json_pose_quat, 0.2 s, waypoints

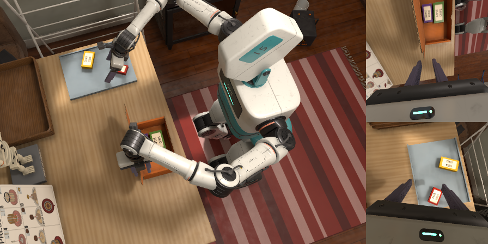R 557 -358 96, 38 -12 -92, -31 -95 -1, 102. L 545 175 260, -1 11 -99, -100 3 1, 36. Base. Camera 547 502 1588, -14 -32 -93, -95 32 4
{"right": {"position": [0.557, -0.358, 0.096], "rotation": [0.028, 0.967, -0.157, 0.200], "gripper": 0.102}, "left": {"position": [0.545, 0.175, 0.260], "rotation": [0.036, -0.694, 0.718, 0.045], "gripper": 0.036}, "base": [0.000, 0.000, 0.000]}

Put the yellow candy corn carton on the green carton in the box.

{"right": {"position": [0.582, -0.401, 0.092], "rotation": [0.032, 0.966, -0.173, 0.191]}, "left": {"rotation": [0.035, -0.694, 0.718, 0.045]}}
